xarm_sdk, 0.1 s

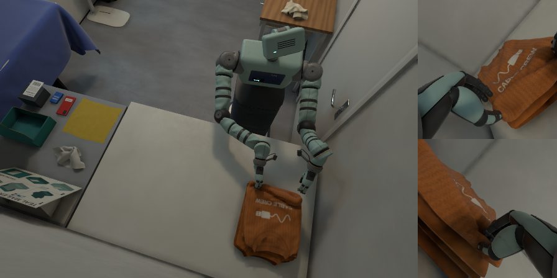R 721 23 82, 38 0 -93, 93 -1 38, 3, tips 13 33 103, 18 49 105, 3 49 105. L 716 210 183, 8 -1 -100, -99 14 -8, 28, tips 13 -19 105, 18 -60 105, 3 -60 106. Base. Camera 1067 -180 1315, -41 -6 -91, -17 99 1
right.set_servo_cartesian([720.7, 23.0, 81.9, 157.7, -0.1, 89.3])
right.set_gripper_position(31)
right.move_thumb(13.1, 33.2, 102.8)
right.move_index(17.7, 48.8, 104.9)
right.move_middle(3.4, 48.8, 105.2)
left.set_servo_cartesian([715.9, 210.1, 182.6, -175.4, -0.1, -98.1])
left.set_gripper_position(298)
left.move_thumb(12.8, -19.1, 104.6)
left.move_index(17.6, -60.0, 105.1)
left.move_middle(3.3, -60.0, 105.5)
base.move(0.0, 0.0, 0.0)

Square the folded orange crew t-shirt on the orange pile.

right.set_servo_cartesian([716.6, 24.3, 81.1, 157.7, 0.0, 89.3])
right.set_gripper_position(0)
right.move_thumb(14.9, 52.1, 94.6)
right.move_index(16.8, 33.9, 98.6)
right.move_middle(3.4, 39.8, 101.2)
left.set_servo_cartesian([716.0, 210.2, 182.5, -175.4, -0.1, -98.1])
left.set_gripper_position(297)
left.move_thumb(12.8, -18.8, 104.6)
left.move_index(17.5, -60.7, 105.3)
left.move_middle(3.2, -60.7, 105.1)
base.move(-0.1, 0.0, 0.0)
